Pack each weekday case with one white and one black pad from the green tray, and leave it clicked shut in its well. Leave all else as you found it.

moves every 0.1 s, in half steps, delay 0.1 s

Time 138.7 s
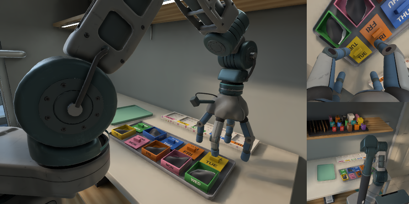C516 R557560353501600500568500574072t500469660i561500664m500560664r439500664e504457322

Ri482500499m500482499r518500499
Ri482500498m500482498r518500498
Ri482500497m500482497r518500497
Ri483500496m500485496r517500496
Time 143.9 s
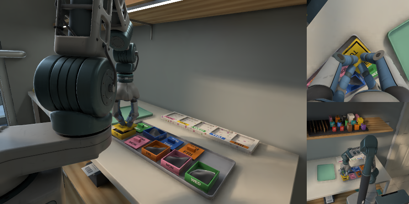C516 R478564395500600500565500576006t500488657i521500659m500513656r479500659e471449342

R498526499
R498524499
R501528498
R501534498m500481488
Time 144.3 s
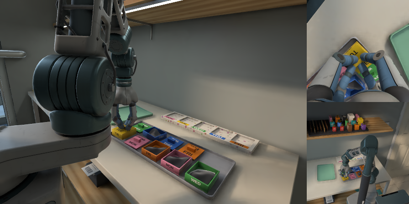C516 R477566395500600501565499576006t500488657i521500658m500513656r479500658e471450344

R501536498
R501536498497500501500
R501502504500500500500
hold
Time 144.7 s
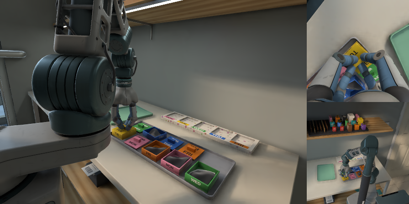C516 R477566395500600501565499576006t500488657i521500658m500513656r479500658e471450344

R501504503
hold
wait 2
R501502498
R501500498
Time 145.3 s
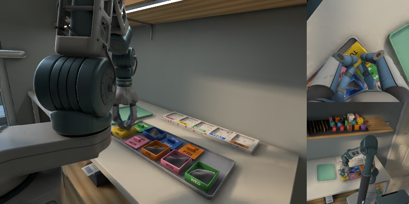C516 R478565396500600501565499576006t500488657i521500658m500513656r479500658e471450344

R501498498
R508478502
R520454509
R548452522500502500500
R577468534
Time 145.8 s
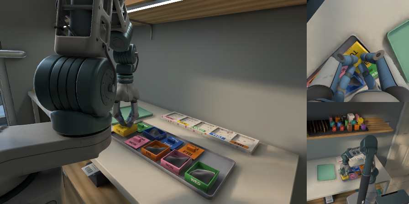C516 R482558398500600501565499576006t500488657i521500659m500513656r479500658e472449341

R597484544497504501500
R603494546
R603498546500504500500
R603500546501504498500
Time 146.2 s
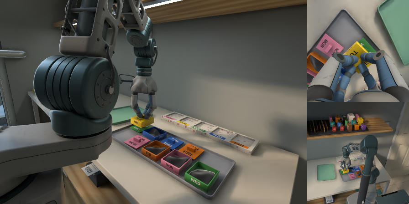C516 R503556407499600500567501574006t500488657i521500659m500513656r479500658e480454350

R603500546501504498500
R601500545501504498500
R601500545501504498500
R603498546501504498500
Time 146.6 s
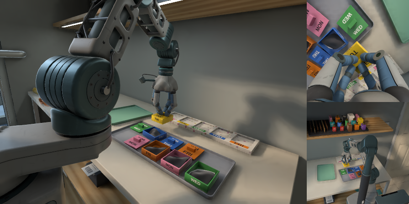C516 R523556415499600500569501572006t500488657i521500659m500513656r479500658e491462360

R600498547
R597498544501504498500
R582498537
R565500532
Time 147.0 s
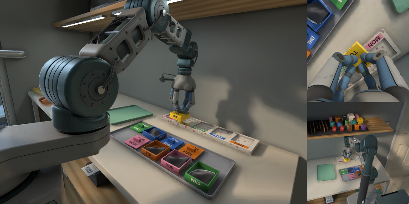C516 R545556425499600499571501570006t500488657i521500659m500513656r479500658e501477371

R539498521503502499500
hold
R502498501
hold
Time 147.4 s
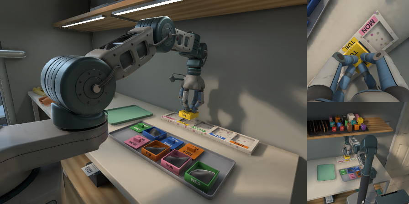C516 R550556428499600500572501570006t500488657i521500659m500513656r479500658e504483374

hold
hold
R504510506501498498500
R509522511
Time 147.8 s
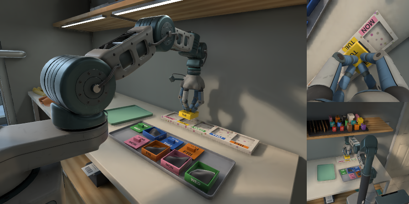C516 R551557429500600500571500570006t500488657i521500659m500513656r479500658e504483374

R509530511
R504532506500498500500
R502526501
R500520500
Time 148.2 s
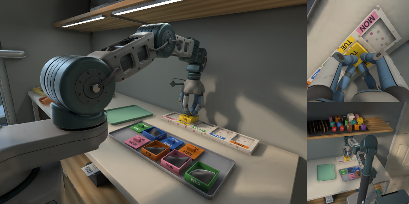C516 R552563430500600500570500571006t500488657i521500658m500513656r479500658e505487376

R500510500
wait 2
Rt500510494i478500489m500486492r522500489
Rt500503498i492500497m500495497r508500497
Rt500499500i501500500m500501500r499500500
Rt500497500i503500500m500503500r497500500
R500502500t500495500i505500500m500505500r495500500
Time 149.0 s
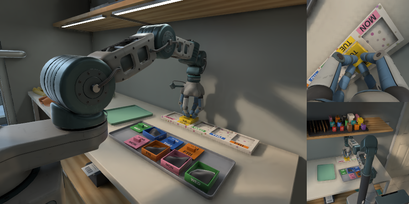C516 R552564430500600500570500571010t500486657i523500659m500515657r477500659e505488376

Rt500485500i511500499m500514500r489500499
Ri511500499m500512501r489500499
Rt500492500i510500498m500508501r490500498
Rr497500499
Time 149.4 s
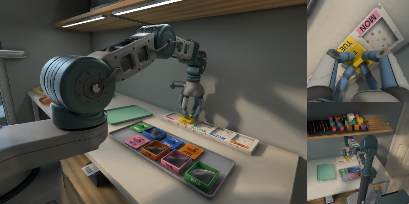C516 R552564430500600500570500571036t500472657i534500657m500527657r466500657e505488376

Ri496500500r505500500
Ri493500500m500501500
hold
R497496497i497500500
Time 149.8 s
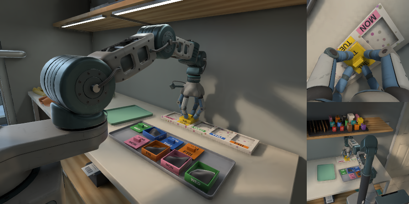C516 R552564430500600500570500571037t500472657i531500657m500528657r470500657e505488376

R484480484r501500500
R466464468r501500500
R440466447500498500500
R420480430500496500500e460408428
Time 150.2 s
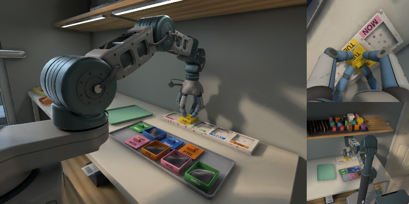C516 R545559424501600500570499571038t500472657i529500657m500528657r471500657e501475369

R411490418497494501500
R410494414
R407496417499496502500
R407496417499494502500
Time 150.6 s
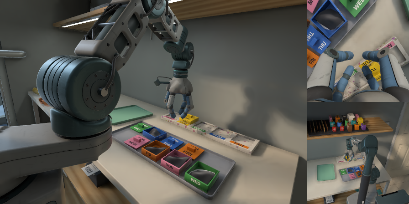C516 R528557409501600500568499573038t500472657i529500657m500528657r472500657e490459352

R408498415
R409500418497496503500
R410506420497494503500
R415510424
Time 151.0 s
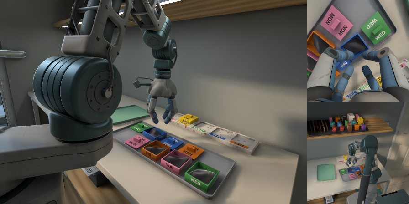C516 R507557389501600500565499576038t500472657i529500657m500528657r472500657e480450337

R429514435499496502500
R445514450
R469510473
hold
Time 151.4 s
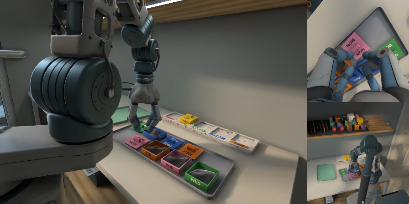C516 R495560379501600501563499577038t500472657i529500657m500528657r472500657e474448327

R500500500
hold
R500502500
R494512500
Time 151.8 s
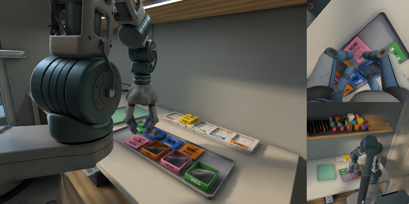C516 R495560378500600500563500577038t500472657i529500657m500528657r472500657e474448328

R487524500
R485532499
R490536499500498500500
R494532498e514508521
